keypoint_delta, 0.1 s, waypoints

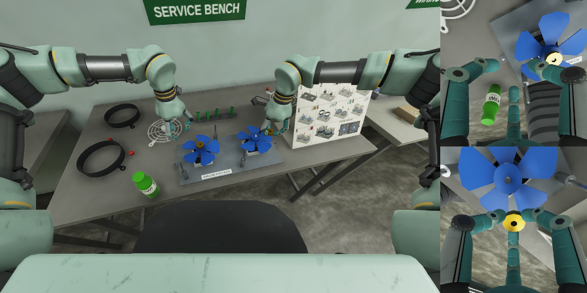R 206 439 424, 0 100 0, 84 0 55, 26, tips 0 -21 145, 18 10 146, -19 11 146. L -163 408 396, 0 100 0, 93 0 36, 48, tips 0 32 146, 28 -16 146, -28 -16 147. Base. Head 0 52. Camera 583, 0 79 62, 100 0 0

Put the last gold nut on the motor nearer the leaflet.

R449492513523499499479499504t500512495i483493492m517491492 L500500500505500501496500498t500499500i500500500m500500500 B500500501 E502499
